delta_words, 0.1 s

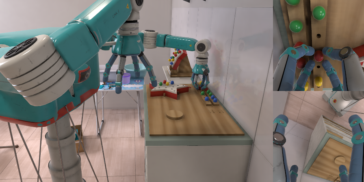R -24 189 579, 0 100 0, 33 0 94, 126, tips 0 -73 123, 72 0 123, 0 72 123, -72 0 123. L 327 398 1093, 0 100 0, -72 0 -70, 24, tips 0 19 123, 19 0 123, 0 -18 123, -19 0 123. Base. Camera 436, -1 36 93, 100 2 0

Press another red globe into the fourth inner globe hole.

R right 0 L down 3 near 1 close 13t500494499i493500499m500506499r507500499 B500500500
